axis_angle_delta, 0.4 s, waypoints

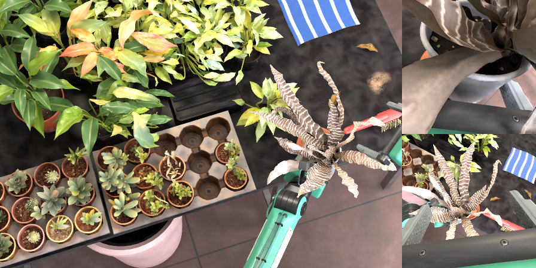R 491 -271 490, 69 29 -66, 56 -80 23, 110. L 577 -215 85, 58 -68 -44, -76 -65 1, 83. Camera 69 220 1865, 36 -7 -93, -30 -95 -5

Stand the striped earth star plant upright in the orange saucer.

right position: 0.1 0.0 0.0; rotation: -0.56 -0.71 0.43 0.1
left position: 4.8 -1.9 -1.6; rotation: -0.66 0.61 -0.44 0.5; gripper: 7.3
